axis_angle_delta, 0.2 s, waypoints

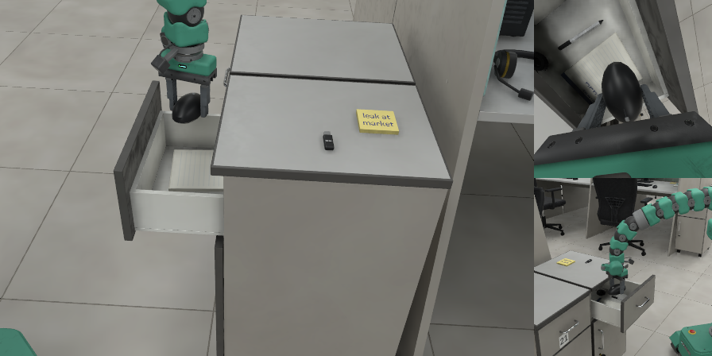R 707 42 660, -1 0 -100, -50 86 1, 61. Camera 116 -801 1263, 56 56 -61, 73 -68 4

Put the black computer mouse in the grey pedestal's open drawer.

position: -0.2 -0.1 -3.4; rotation: -0.79 -0.61 0.07 0.5; gripper: 5.1
